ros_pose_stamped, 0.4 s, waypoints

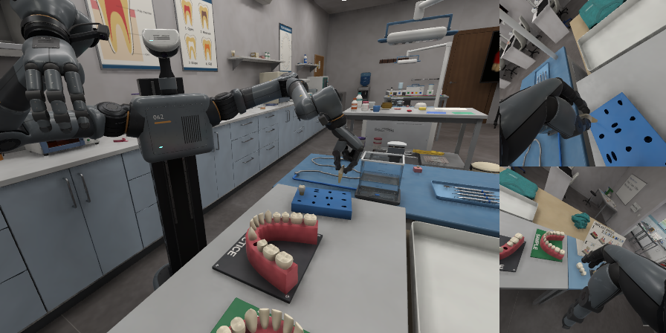R 547 -260 366, 0 0 -100, 100 0 0, 96, tips 17 -13 122, 29 106 123, 6 107 125, -18 107 121. L 570 406 137, -19 -9 -98, -72 -66 20, 0, tips 16 -35 123, 24 -57 125, 6 -44 67, -13 -40 59. Base. Camera 1055 -202 410, -83 45 -33, 49 87 -5
right_pose: {position: {x: 0.5472, y: -0.2597, z: 0.3658}, orientation: {x: 0.707, y: 0.707, z: 0.000, w: 0.000}}
right_gripper: {position: 0.0960}
right_thumb: {thumb_x: 0.0168, thumb_y: -0.0127, thumb_z: 0.1219}
right_index: {index_x: 0.0291, index_y: 0.1060, index_z: 0.1235}
right_middle: {middle_x: 0.0056, middle_y: 0.1070, middle_z: 0.1246}
right_ring: {ring_x: -0.0180, ring_y: 0.1068, ring_z: 0.1211}
left_pose: {position: {x: 0.5697, y: 0.4061, z: 0.1371}, orientation: {x: 0.910, y: -0.401, z: -0.067, w: 0.080}}
left_gripper: {position: 0.0000}
left_thumb: {thumb_x: 0.0159, thumb_y: -0.0346, thumb_z: 0.1230}
left_index: {index_x: 0.0244, index_y: -0.0570, index_z: 0.1246}
left_middle: {middle_x: 0.0056, middle_y: -0.0436, middle_z: 0.0675}
left_ring: {ring_x: -0.0133, ring_y: -0.0403, ring_z: 0.0595}
base: {forward: 0.0000, left: 0.0000, turn_left: 0.000}

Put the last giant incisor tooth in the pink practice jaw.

right_pose: {position: {x: 0.5474, y: -0.2603, z: 0.3656}, orientation: {x: 0.707, y: 0.707, z: 0.000, w: 0.000}}
left_pose: {position: {x: 0.5834, y: 0.2952, z: 0.1532}, orientation: {x: 0.708, y: -0.699, z: -0.092, w: 0.051}}
left_thumb: {thumb_x: 0.0178, thumb_y: -0.0426, thumb_z: 0.1203}
left_index: {index_x: 0.0234, index_y: -0.0485, index_z: 0.1211}
left_middle: {middle_x: 0.0056, middle_y: -0.0441, middle_z: 0.0640}
left_ring: {ring_x: -0.0132, ring_y: -0.0408, ring_z: 0.0584}
base: {forward: -0.0001, left: 0.0000, turn_left: 0.000}
